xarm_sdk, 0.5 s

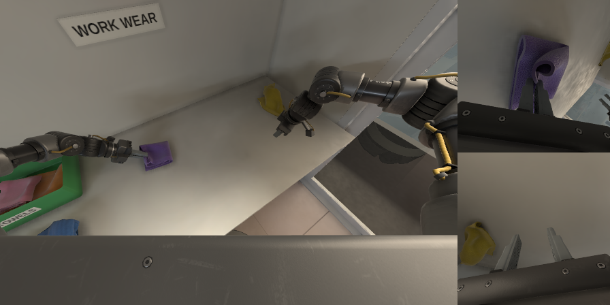R 596 -232 146, 32 12 -94, -79 59 -20, 46. L 530 415 39, 27 -64 -72, 28 -66 70, 4. Base. Head 0 56. Camera 121 0 668, 56 0 -83, 0 -100 0
right.set_servo_cartesian([596.4, -232.0, 145.8, -168.2, 16.4, -123.4])
right.set_gripper_position(354)
left.set_servo_cartesian([530.0, 414.8, 38.9, 135.8, -0.1, 22.6])
left.set_gripper_position(35)
base.move(0.0, 0.0, 0.0)
head.move(-0.1, 56.0)

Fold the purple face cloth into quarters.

right.set_servo_cartesian([596.4, -232.1, 145.7, -168.2, 16.4, -123.4])
left.set_servo_cartesian([523.6, 415.0, 36.3, 136.0, 0.0, 22.6])
left.set_gripper_position(150)
